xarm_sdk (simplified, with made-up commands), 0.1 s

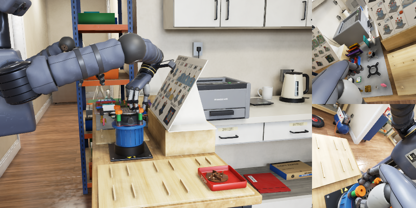R 499 -131 192, -4 0 -100, -94 -33 4, 30, tips 15 24 124, 24 70 126, 6 69 126, -10 40 66, -21 39 59. L 472 305 240, 0 0 -100, -100 0 0, 96, tips 15 12 123, 21 -106 124, 4 -106 125, -13 -107 122, -28 -104 102. Base. Camera -62 -1149 446, 52 83 -20, 85 -53 -1
right.set_servo_cartesian([498.9, -131.1, 192.4, 177.9, 0.7, -70.5])
right.set_gripper_position(267)
right.move_thumb(14.8, 24.3, 124.4)
right.move_index(24.2, 69.7, 125.9)
right.move_middle(6.5, 69.2, 125.5)
right.move_ring(-10.0, 40.3, 65.8)
right.move_little(-21.2, 38.6, 59.2)
left.set_servo_cartesian([471.8, 305.4, 240.2, 180.0, 0.0, -90.0])
left.set_gripper_position(850)
left.move_thumb(15.1, 12.0, 123.1)
left.move_index(21.1, -105.7, 124.2)
left.move_middle(4.0, -106.2, 125.3)
left.move_ring(-12.5, -106.9, 121.5)
left.move_little(-28.1, -104.4, 102.2)
base.move(0.0, 0.0, 0.0)

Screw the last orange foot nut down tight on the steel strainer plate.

right.set_servo_cartesian([499.5, -132.4, 193.1, 177.6, -0.3, -55.5])
right.set_gripper_position(265)
right.move_thumb(14.7, 24.4, 124.3)
right.move_middle(6.5, 69.1, 125.6)
right.move_ring(-10.1, 40.5, 65.8)
right.move_little(-20.8, 38.6, 59.2)
left.set_servo_cartesian([471.7, 305.3, 240.1, 180.0, 0.0, -90.0])
base.move(0.0, 0.3, 0.0)
